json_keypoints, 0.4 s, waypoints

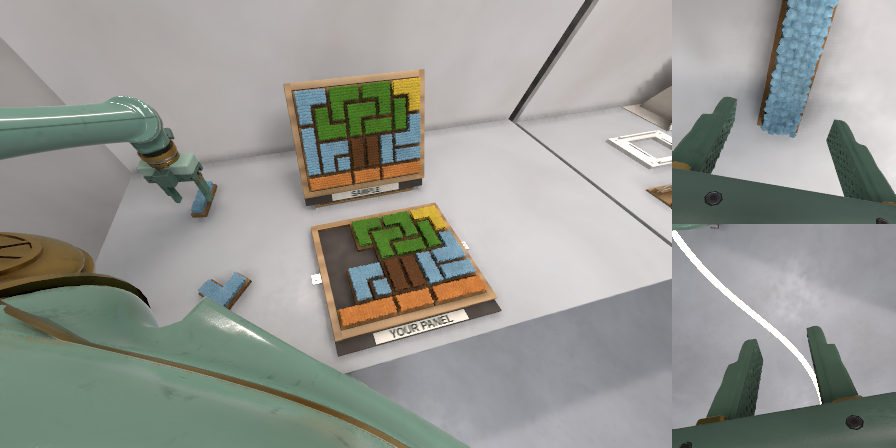R 247 -469 143, 1 0 -100, 96 -29 1, 36. L 350 547 46, 0 -1 -100, 49 -87 0, 71. Base. Head 26 54. Camera 152 32 485, 52 25 -81, 43 -90 0
{"right": {"points": [246.3, -468.3, 262.9, 220.1, -460.7, 142.8, 273.8, -476.7, 143.1]}, "left": {"points": [350.7, 547.4, 166.1, 372.7, 506.9, 46.2, 327.9, 586.4, 45.9]}, "base": [0.0, 0.0, 0.000], "head": [0.449, 0.950]}

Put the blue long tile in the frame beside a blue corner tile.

{"right": {"points": [246.4, -468.6, 262.8, 220.2, -461.0, 142.6, 273.8, -477.0, 142.9]}, "left": {"points": [350.9, 546.6, 163.6, 367.7, 515.6, 43.7, 333.3, 576.8, 43.6]}}
